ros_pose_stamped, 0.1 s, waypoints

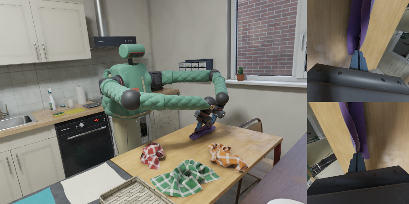R 683 104 204, -44 0 -90, 90 0 -44, 2. L 673 281 195, -40 -1 -92, -92 0 40, 2. Base. Camera 1498 -898 707, -77 60 -23, 63 78 -8
right_pose: {position: {x: 0.6830, y: 0.1040, z: 0.2037}, orientation: {x: -0.688, y: -0.690, z: 0.159, w: 0.159}}
right_gripper: {position: 0.0019}
left_pose: {position: {x: 0.6733, y: 0.2814, z: 0.1947}, orientation: {x: 0.691, y: -0.694, z: -0.140, w: 0.145}}
left_gripper: {position: 0.0020}
base: {forward: 0.0000, left: 0.0000, turn_left: 0.000}

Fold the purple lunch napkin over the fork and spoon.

right_pose: {position: {x: 0.6930, y: 0.1036, z: 0.1957}, orientation: {x: -0.685, y: -0.686, z: 0.174, w: 0.174}}
right_gripper: {position: 0.0000}
left_pose: {position: {x: 0.6833, y: 0.2810, z: 0.1907}, orientation: {x: 0.685, y: -0.687, z: -0.170, w: 0.173}}
left_gripper: {position: 0.0000}
